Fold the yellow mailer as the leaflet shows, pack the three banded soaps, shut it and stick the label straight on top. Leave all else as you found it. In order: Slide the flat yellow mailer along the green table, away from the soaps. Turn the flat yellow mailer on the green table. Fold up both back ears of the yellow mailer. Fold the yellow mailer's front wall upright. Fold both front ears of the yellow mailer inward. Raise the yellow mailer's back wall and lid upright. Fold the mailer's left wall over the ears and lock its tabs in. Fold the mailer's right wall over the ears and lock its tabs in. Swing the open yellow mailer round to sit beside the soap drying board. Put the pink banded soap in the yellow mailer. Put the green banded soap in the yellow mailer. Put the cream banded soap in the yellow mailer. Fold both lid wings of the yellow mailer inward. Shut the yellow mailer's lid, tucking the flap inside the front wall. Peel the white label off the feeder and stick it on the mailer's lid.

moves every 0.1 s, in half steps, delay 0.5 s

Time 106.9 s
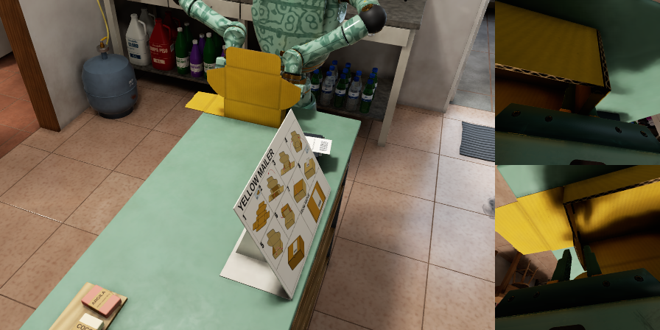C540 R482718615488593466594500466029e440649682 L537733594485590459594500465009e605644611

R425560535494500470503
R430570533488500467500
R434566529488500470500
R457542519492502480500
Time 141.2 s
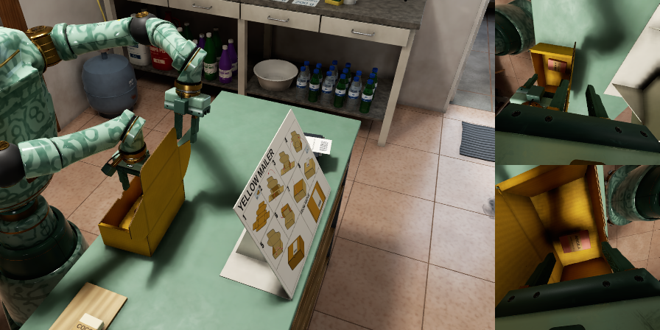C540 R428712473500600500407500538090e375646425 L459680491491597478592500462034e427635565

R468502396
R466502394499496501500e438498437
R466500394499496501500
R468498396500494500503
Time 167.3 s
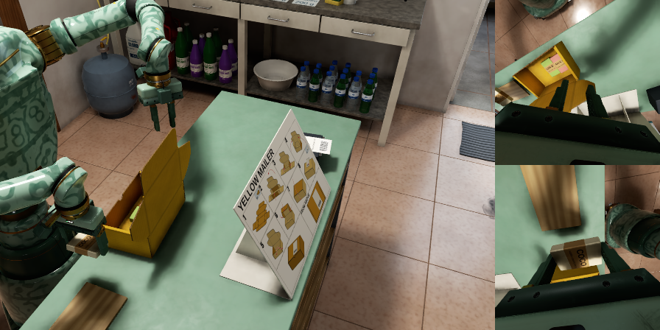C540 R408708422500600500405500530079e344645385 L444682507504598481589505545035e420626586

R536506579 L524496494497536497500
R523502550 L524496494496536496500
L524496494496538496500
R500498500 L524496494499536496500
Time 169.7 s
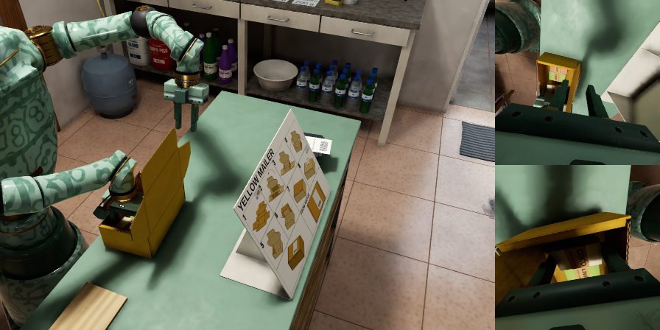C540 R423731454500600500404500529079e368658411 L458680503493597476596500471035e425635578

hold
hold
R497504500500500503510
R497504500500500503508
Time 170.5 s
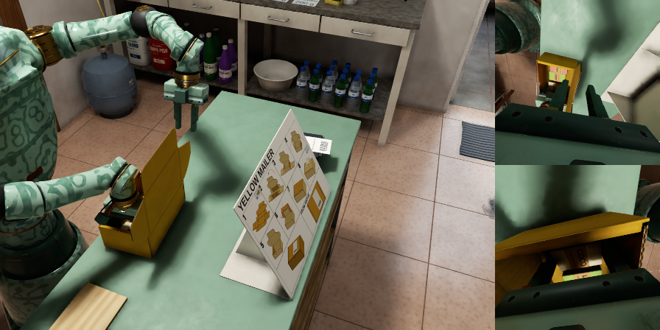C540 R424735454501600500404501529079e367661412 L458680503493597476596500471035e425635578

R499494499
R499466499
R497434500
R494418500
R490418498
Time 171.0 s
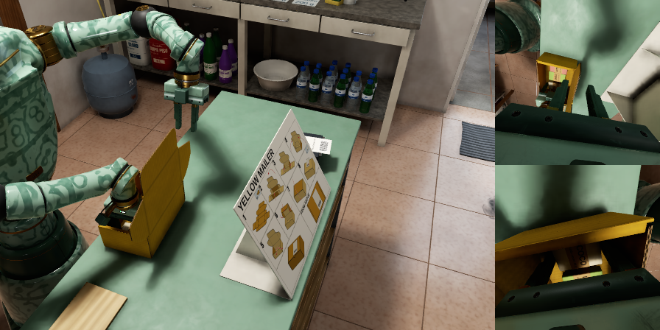C540 R423736454500600500404500529087e368662412 L458680503493597476596500471035e425635578

R483420494499500501500
R478420485500500500484
R480420464503500497500
R483418444507500493467
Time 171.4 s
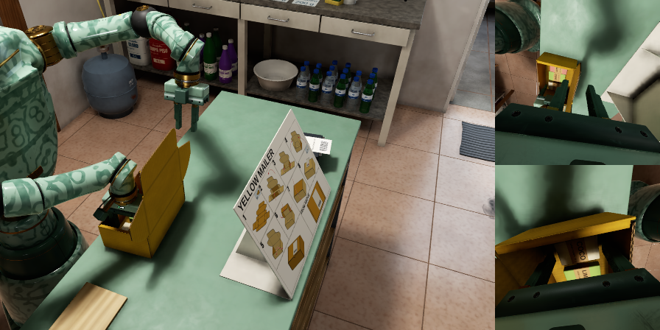C540 R423729454500600500404500529087e367658411 L458680503493597476596500471035e425635578

R485418432509500489500
R487420430509500489483
R491422432509500489500
R499426435510500490497
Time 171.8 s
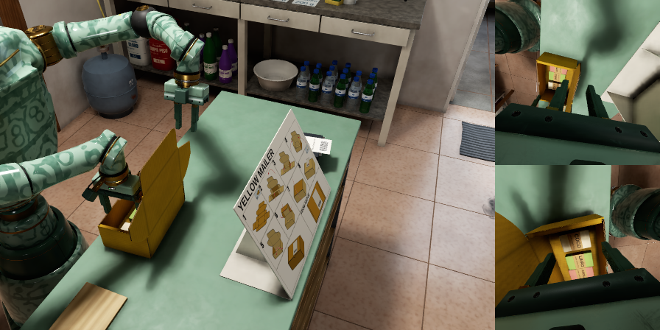C540 R420712452501600500404501529087e365647406 L458680503493597476596500471035e425635578

R524442444513500496500
R555462454514500503500
R582478461517498509500
R587488470517498509500
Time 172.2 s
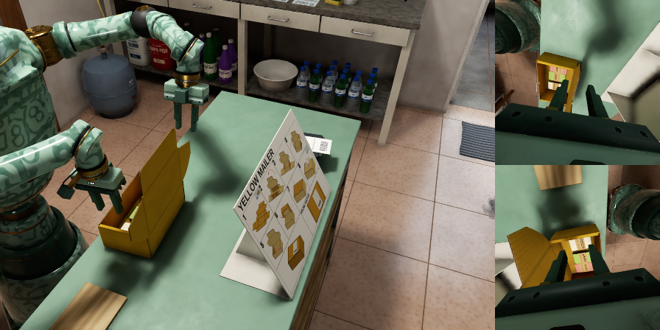C540 R417695439508599506405506529037e355639394 L458680503493597476596500471035e425635578

R556496483511498506500
R520498495
hold
hold
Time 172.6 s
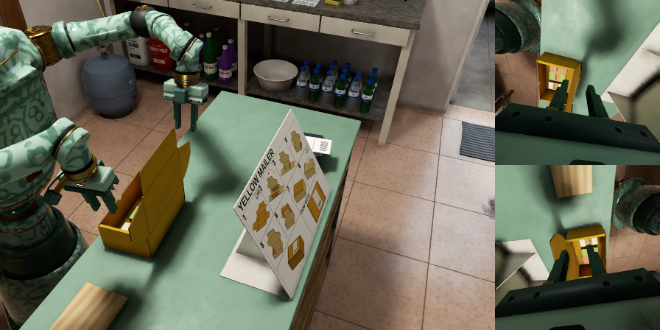C540 R422683427512598515405507530034e350636390 L458680503493597476596499471035e425635578

hold
hold
hold
R500526506500502500496 L497524491501502501496
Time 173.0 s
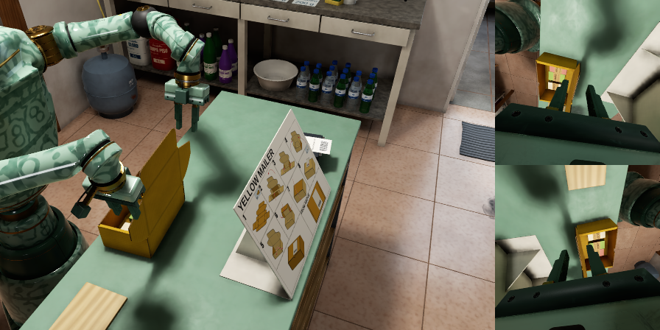C540 R434681423506597524404499528034e360638399 L458680503493597476596500471035e425635578

R502552511501502501500 L496550484503502503500e506518483
R505564514501502504495 L498564480501502504496e506526483
R504556513 L499558482e506524483
R501534510 L496536490e503516492
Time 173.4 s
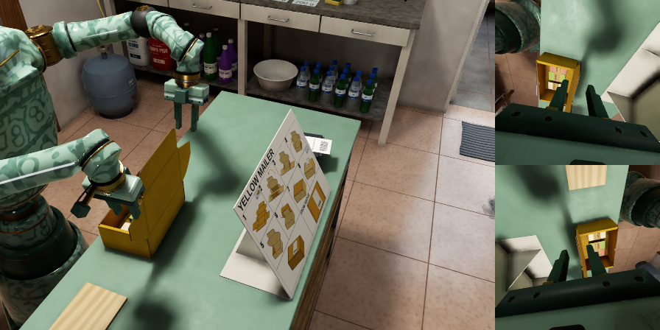C540 R434681423507597523404500528034e360638399 L458680503493597476596500471035e425635578

R498512504500500500500 L497512497500500500500e502508496
hold
R499498501500500500494 L499498501500500500494
hold
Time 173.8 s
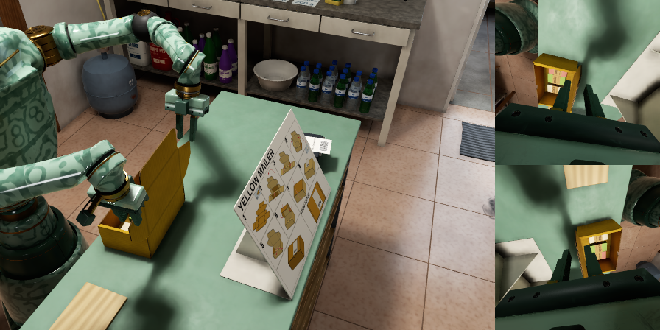C540 R435690425505597524405498530026e361642400 L458689500491597478595502470027e426638575

R499498499500500500494 L499498501500500500494
L500498500
R499500501500500500495 L500498500500500500495
R499500501
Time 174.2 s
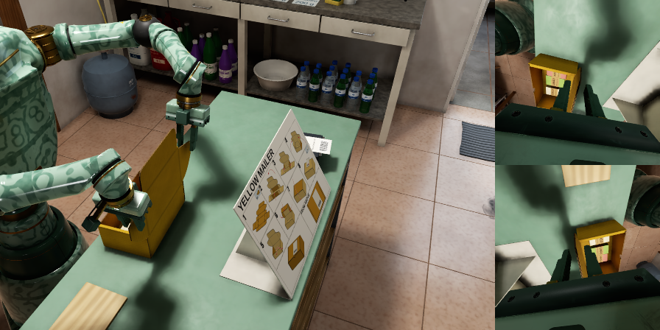C540 R435695426505597524405497530026e361645401 L458694499490597478595503470027e426641573

R499498501500500500497 L497498500500500500497
hold
R499498501500500500497 L500500500500500500497
hold
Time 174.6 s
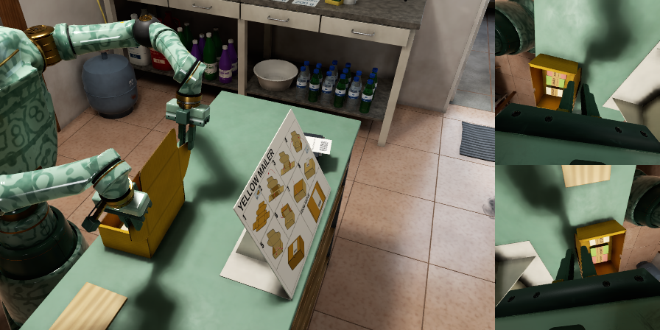C540 R435695426505597524405497530014e361645401 L458694499490597478595503470015e426640573

hold
R500498500500500500504 L499498501500500500504
hold
hold
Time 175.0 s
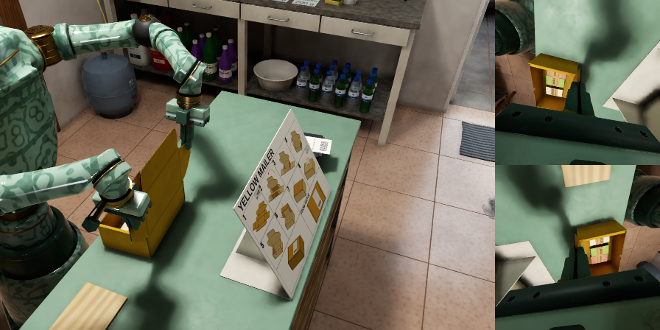C540 R435695426505597524405497530003e361645401 L458694499490597478595503470003e426640573

hold
hold
hold
hold
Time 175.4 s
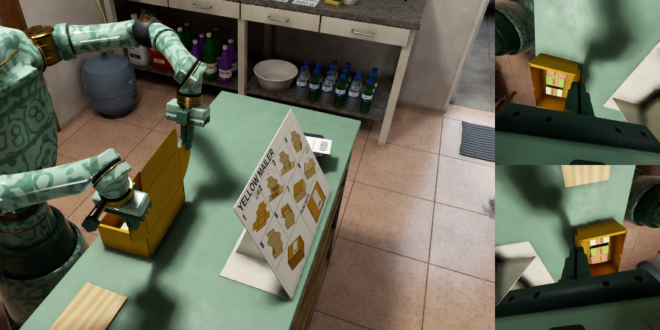C540 R435695426505597524405497530002e361645401 L458694499490597478595503469002e426640573

L497498500
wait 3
R490498504499516496500 L490498501499484496500
R481498507497530494500e471488467 L481498504499468493500
R479498509499538496500e470484468 L477498502499462496500
R481500512500540497500 L479498501499460499500
R484500512501540499500 L480500499499460499500
R484500512501540499500 L480500499499460499500
R484500512501540499500 L479498498499460499500
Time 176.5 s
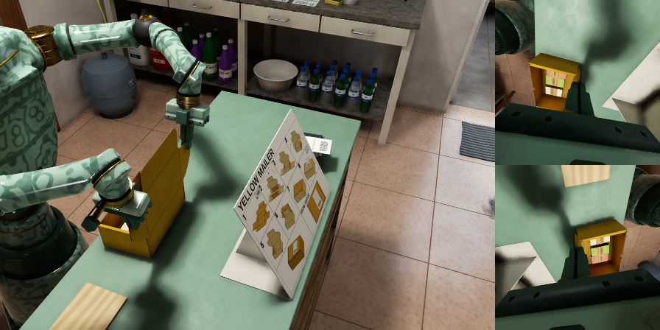C540 R435695426506597523406498534002e360645399 L457694499492597477596502474002e426640575

R485500514500540497500 L480498497499460499500
R487500515500540497500 L482498495499460499500
R487500515501538499500 L482500495497460500500
R487500515501538499500 L482500492497460500500
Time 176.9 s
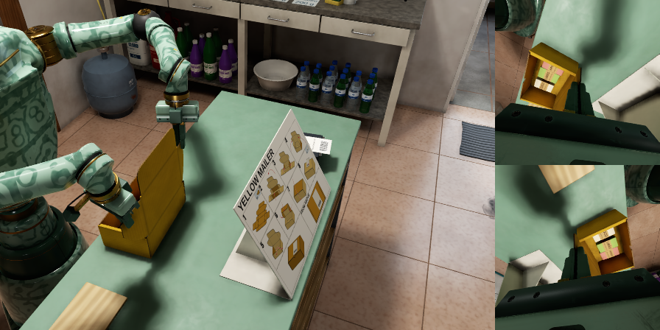C540 R431695428516597519420502559002e354642393 L453694500502597476600498502002e425638580

R490500515501540499500 L482498492497460500500
R491500517501540499500 L483498491499460499500
R491500517501538499500 L483500491499462499500
R492502515500534497500 L486500491496466498500e500480486
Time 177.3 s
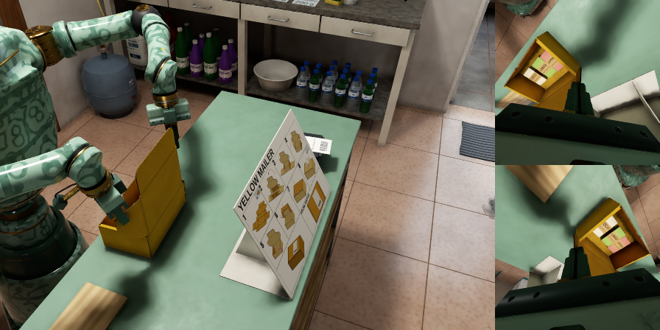C540 R428695431523596513441503581002e351639391 L449694499511596476595497532002e424635582

R494502514502530496500 L487500493496472498500
R494502511502528496500 L489500491496474498500
R495502510500526497500 L489500491497474497500
R497500511500526497500 L490500493499474499500
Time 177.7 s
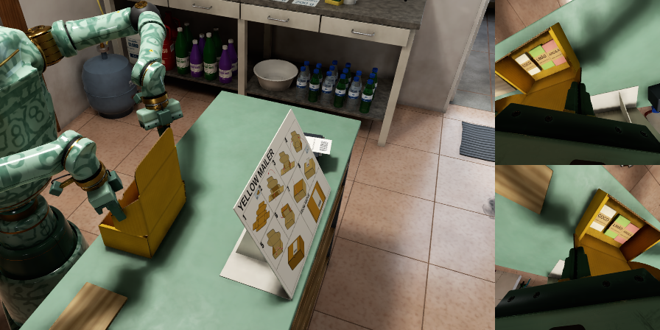C540 R426695434527596507467503594002e351635391 L446694498519596479581497558002e424632580

R497500511502526496500 L490500493497472500500
R495502513502530496500 L489500491496470498500
R497502514502532496500 L488500490494468497500
R497502514503532494500 L488500490494468497500
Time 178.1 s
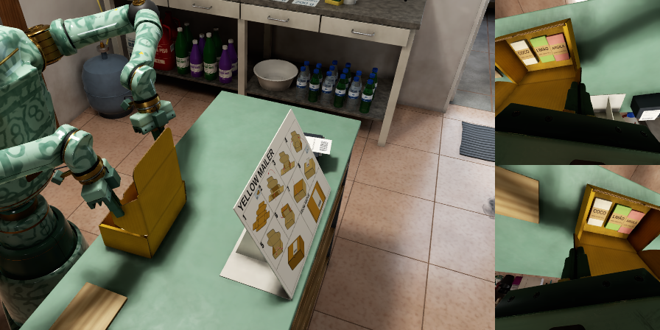C540 R425695437531595501490503599002e352632392 L443695496525595482566497575002e424629577

R498502513503532494500 L490500490494468497500
R498502510502530496500 L492500491494472497500
R498502510502526496500 L493500493494474497500
R498502510502524493500 L495500491496476496500
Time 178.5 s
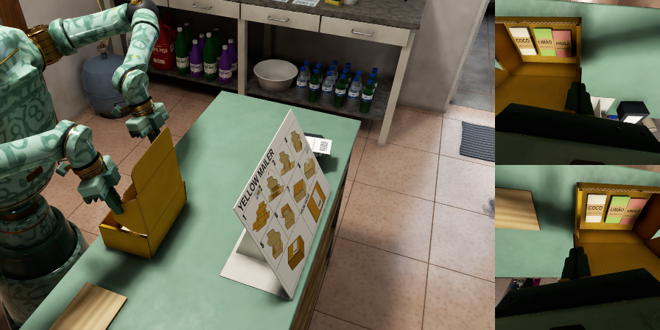C540 R424696439533594495510502600002e354630395 L441695494530594485549498587002e424626572

R497504508500524492500e508482517 L493502493495478494500
R491510505498518483500 L490508495492484486500
R484516504492510474500 L487514501491492476500
R480520502490506469500 L483518502490498469500
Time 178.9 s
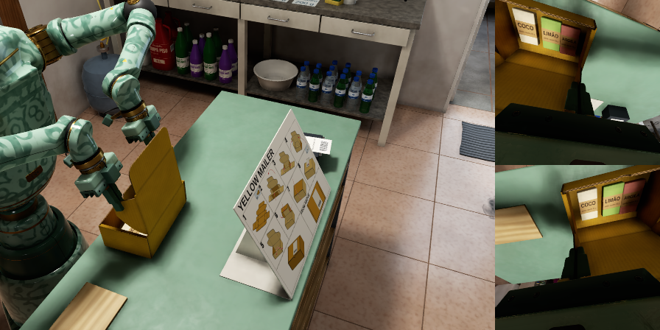C540 R424696442534593489532500595002e356627399 L440695492535593489528500596003e424623567

R479524501491504467500 L481522504490500466500e502504476
R480528502490502466500 L486526505488504464500e505518473
R482530501488500467500 L489528505490506463500
R483532502488500467500e514562498 L490528507491504464500e520578486
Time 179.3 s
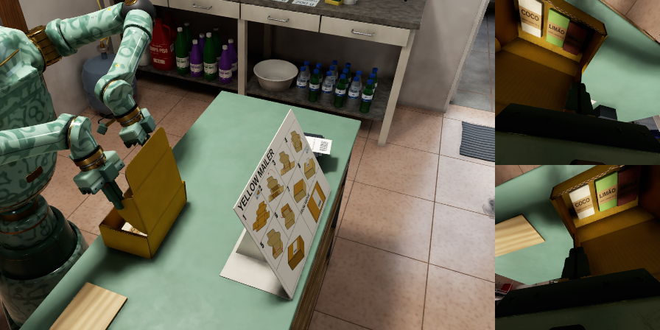C540 R424697444540590483546497589002e358624402 L438697490542590491514503599003e423621562

R484532501488500467500e510592488 L491528505490504466500e520606498
R489532500488500467500e505602487 L494530503490506466500e515612505
R490530498488500470500e499598493 L496530501491506467500e505620514
R493528498490500471500e492596494 L499528501491504470500e495622524
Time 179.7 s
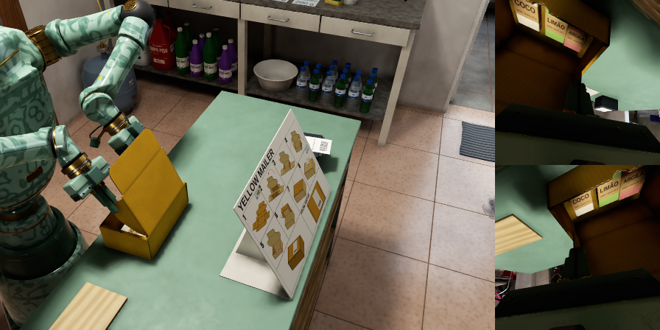C540 R420702445560576475546492588003e359626402 L435701491563576483516508598003e424623558

R494524500492502474500e487588495 L501524501492502474500e491602522
R494516500496502484500e490556498 L501514501495500486500e491560514
R497506500500500494500e494522497 Le497522506
R497502500 L501500501500498500500
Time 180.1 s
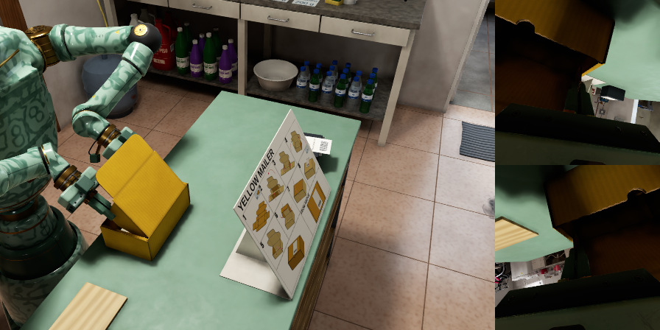C540 R418708445577556468544491590003e361642401 L434707491579556475523510597003e427641556

hold
hold
R497502500503500500516 L501500501500500500516
hold
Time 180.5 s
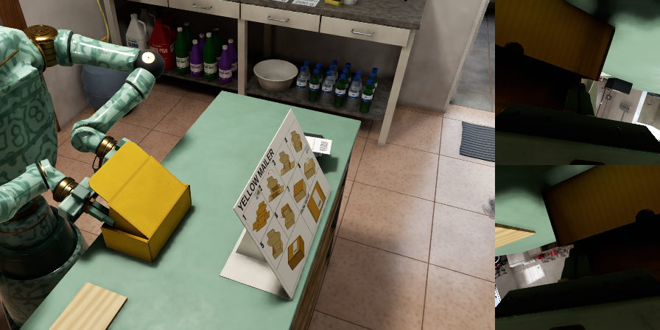C540 R417713445585539464543490590003e360659401 L433712491587539470528511595002e426662560

L501500501500498500500
hold
hold
hold
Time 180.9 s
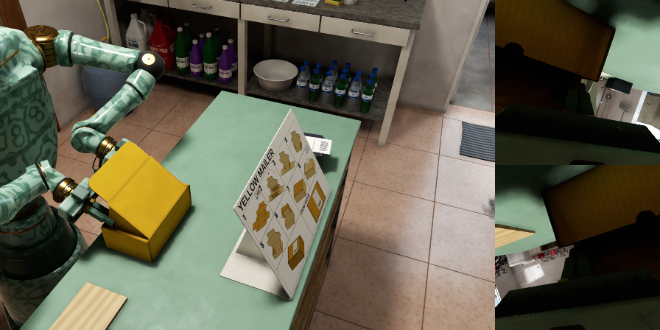C540 R417713445585539464542490590003e360659400 L433712491587539470527511596002e426662560

R494496503 L493496501
R466480510497500503500e479532487 L466482510504504502500e492530521
R437468512494496505500e454560472 L447468525506508503495e484550550
R438478478491486511500e430528440 L473472556500512511500e486514599
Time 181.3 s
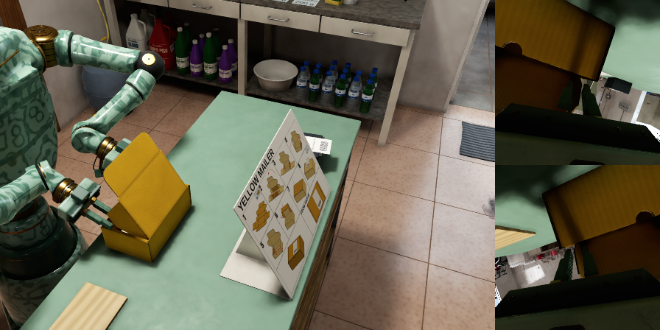C540 R417713445585539465542489590019e360659400 L434712491587539471527511596018e426662560

R459494439488476514500e412472415 L515484577492514521497e483462648
R488492432488470517500e419426420 L540490569489514527500
R506478445487468518500e435402440 L545490551489514529500
R522466460487468518500 L546492528491516534500
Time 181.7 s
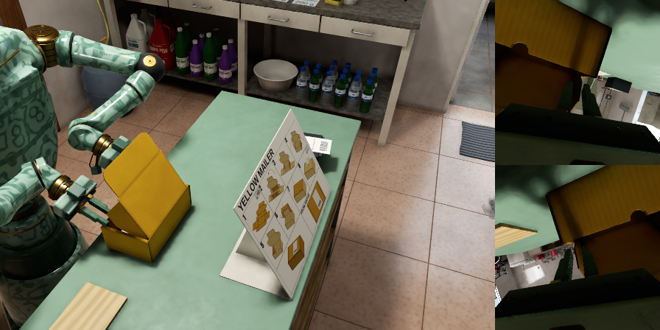C540 R412711446584540465542491590019e358662399 L429710493586541470529510595018e425665562

R533458468485470519500 L546494508492516535500
R539454474487470521500 L550494494492514535500
R539454474487470521497 L551492487492514535503
R539452474487470521500e473432498 L551490487492516535503e491480508
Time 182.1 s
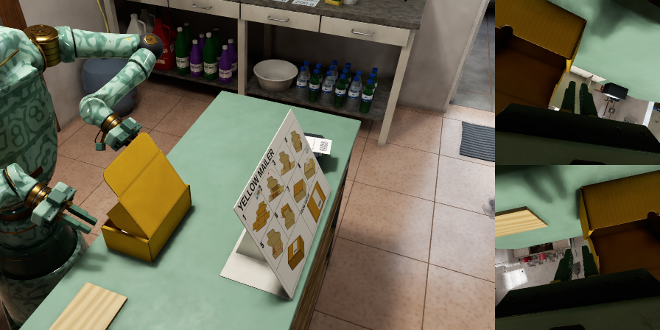C540 R406708435585547476526501597019e343659385 L432706506576551460535519592010e422660587

R538450476487470521500e479442504 L550490489492516535494e500462494
R534448487488470519500e488448508 L550492489492514535500e509450483
R527448497485472519515e499444517 L551488487491514534495e511454471
R517450509485474519500e509442524 L551490487492512532500e515486472
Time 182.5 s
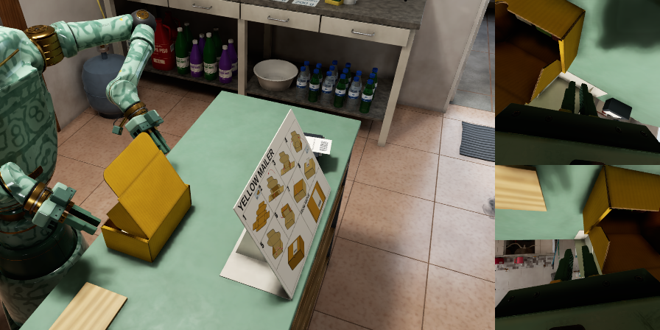C540 R413699429581557490503514599019e334639379 L443705507557565450538534586011e415647603

R511448517487474521527e512450524 L550488489492512529500e519514474
R505448526485474522500e515454527 L540496484492514532500
R500446533484474524513e520454533 L533500477491516534500
R500444535484474524500 L528508460489518532500
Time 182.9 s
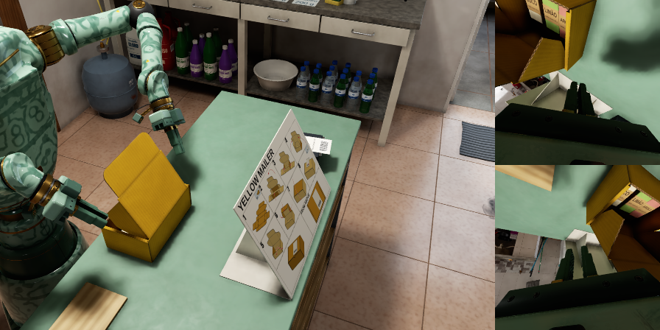C540 R420689425573568501479521596016e329626380 L453704505533574441536548580000e415639603

R499444537485474525513 L524520441489520529500e534560413
R500444535487474524500 L515534425489522529500e530578392
R502448534487474524512 L505544418489520529500e519588377
R510460537487474524500 L490552419491514522500e503584390
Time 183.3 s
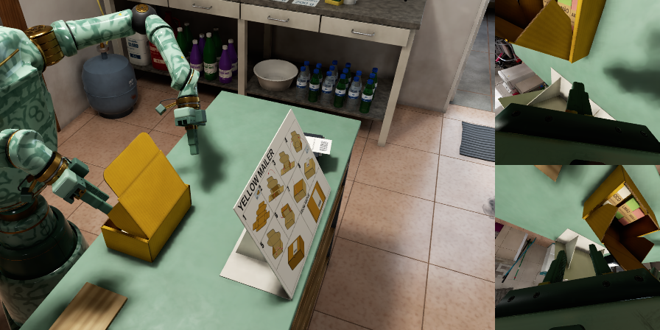C540 R423678429561579506458526587056e332615385 L464702502510575435531560574000e419640596

R520472544485474525509 L477558423494510514500e491574406
R538492552487476524500 L467564430497504506500e485566434
R558512558488476525510 L460564434e482562454
R569528561488476525500 L470544457e485542476
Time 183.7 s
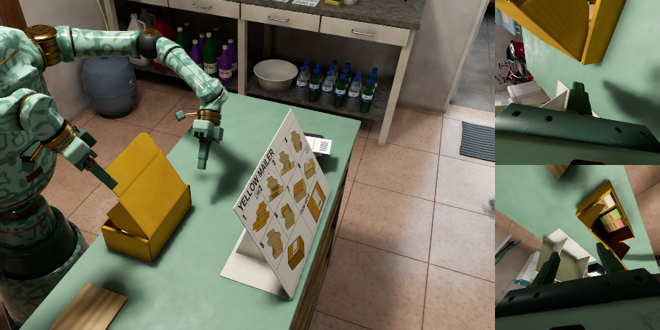C540 R423666436546589507438526574081e337607393 L468707489482569430527572564000e425653578

R570532563489474524509e599564608 L488518481
R556524551492480518500e576568593
R539518535494488511500e554556575
R529512522494492508500e535544569
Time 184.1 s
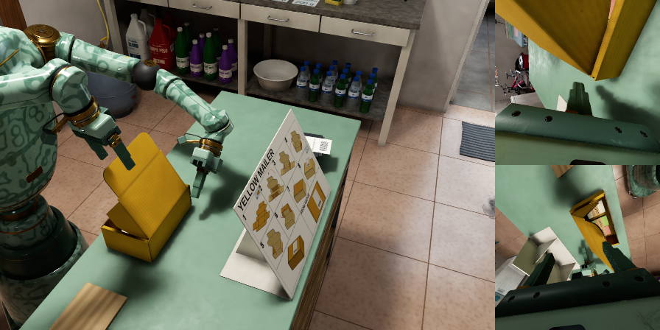C540 R429661446528596505421520558101e349604405 L463720473471564429524577559000e424669558

R528512521494492505500e532544572
R530510524494492505500e527550598 Le501498499
R522510518496492507500
R508506509
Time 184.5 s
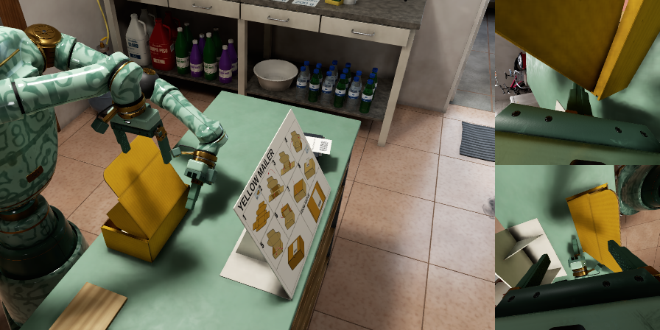C540 R442667458510599502410508543110e368615427 L460724469472564429524577560000e422674555

hold
hold
hold
hold
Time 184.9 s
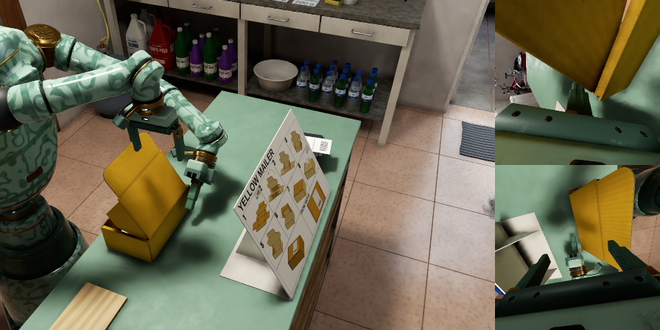C540 R448670462504600499407504537110e376625444 L460724469472564429524577560000e422674555

hold
R484510509 L494500500
R467520520e493484411 L489502500
R457524521e491490418 L487502498
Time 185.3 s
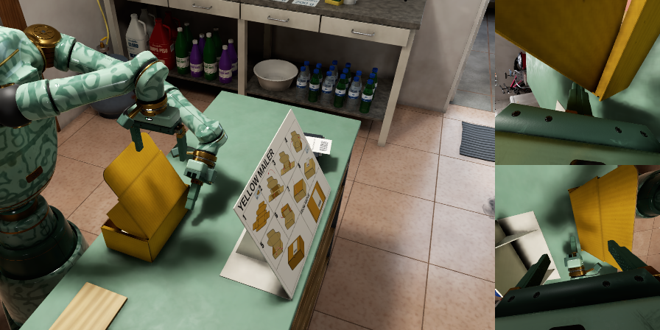C540 R448670462503600499407503536110e377629452 L460724468472564429524577560000e422674555

R457522524501502499500e493496440 L486502497
R457526524e490494454 L486502500
R455532523501500501500e493500460 L480504502
R456536517 L482502501
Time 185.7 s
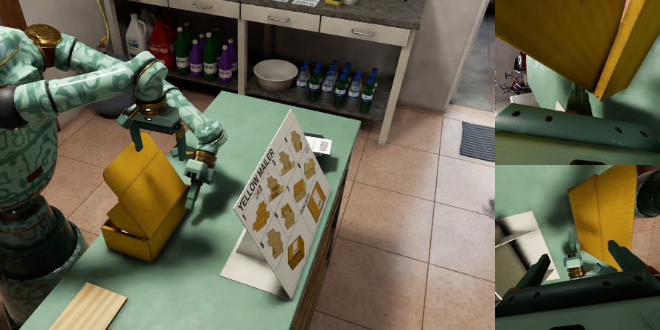C540 R447672464503600498407504536110e376627448 L460724469472564429524577560000e422674555

R456538517 L490502501
R451552518500500500500
R444572520499500496500
R444586520496500490500
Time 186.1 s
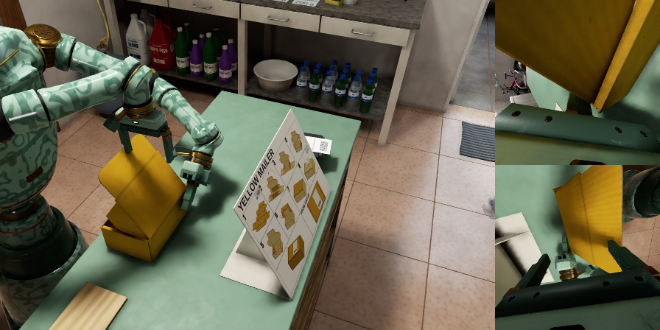C540 R438677469504600498407505537109e374626434 L457725468472564429524577560000e422675557

R451590518493500481500
R463590513489498474500
R476584509488498470500
R487572504488500470500
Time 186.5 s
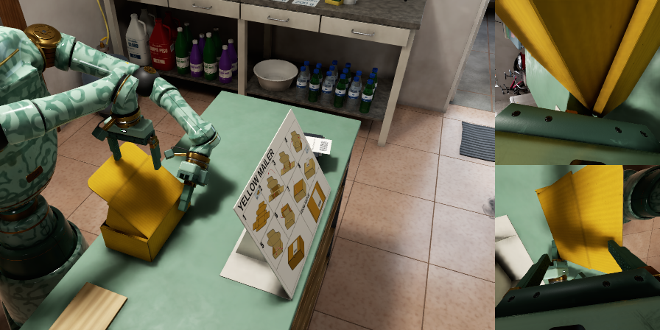C540 R429687473504600498407505537109e373627427 L455725468472564429524577560000e422675559

R500556500488500470500
R509538497490498471500
R514524495490498471500
R517514492489500477500
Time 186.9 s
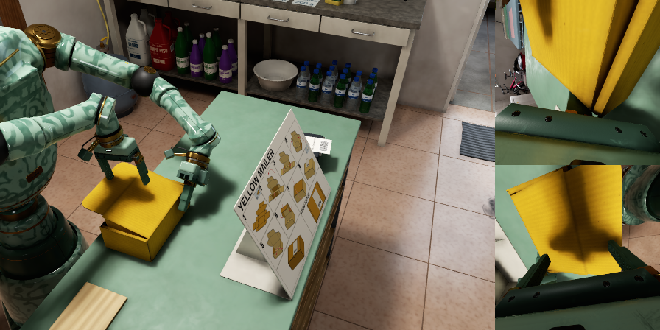C540 R420707476520598492409521536110e372633422 L455725468472564429524577560000e422675559

R516508493492500483500
R507496496497500497500
R493480501502500511500
R489456502507500519500
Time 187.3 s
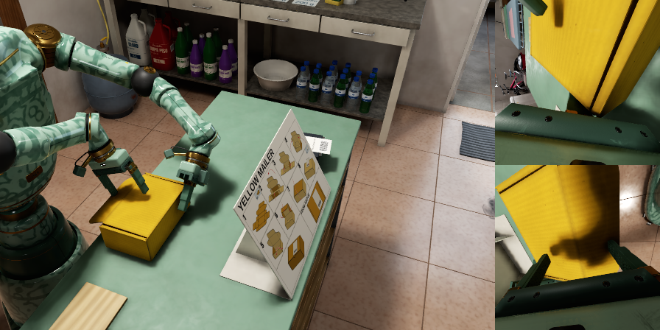C540 R420717476540590485416543533109e374637423 L455725468472564429524577560000e422675559

R490432501508500520500
R479438506507502519500
R456466517504500516500
R453492520503500509500
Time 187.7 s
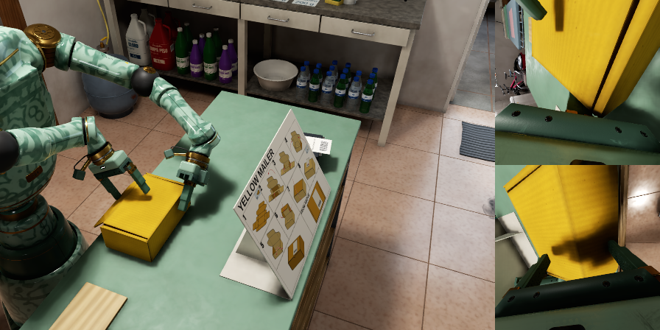C540 R421717476546587482419549532110e374638425 L455725468472564429524577560000e422675559

R473498509501500504500
R493498501
hold
hold
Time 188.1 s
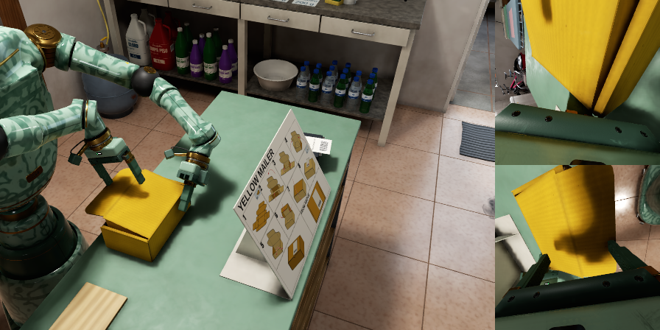C540 R417707477533593487413536534110e372631422 L455725468472564429524577560000e422675559

hold
R510494496504500510500
R520490492508500520500
R523488489509500524500
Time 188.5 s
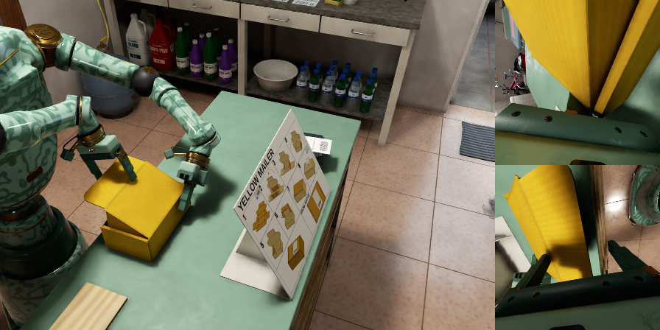C540 R412706479530595488412533534110e372629422 L455725468472564429524577560000e422675559

R523492489509498521500
R524502491505498514500
R526512489500500503500
R527516491496500490500
R529514490494500479500
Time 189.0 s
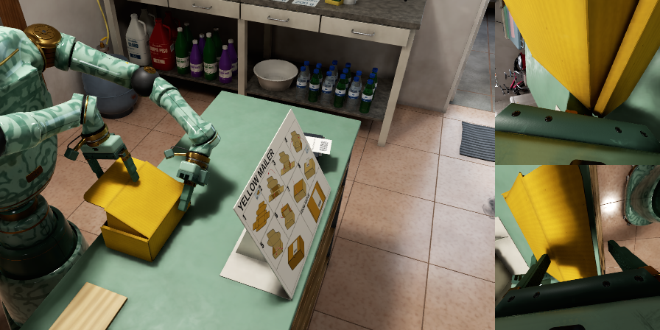C540 R414705478523597491410525535110e372630422 L455725468472564429524577560000e422675559

R536518486494500479500
R542522483495500486500
R552524479499502496500
R556524478
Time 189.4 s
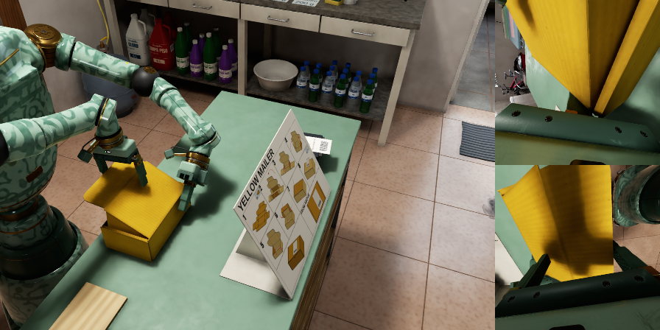C540 R419706476513599495407514535110e372634422 L455725468472564429524577560000e422675559

R501500501500500500500 L501500501
hold
hold
hold
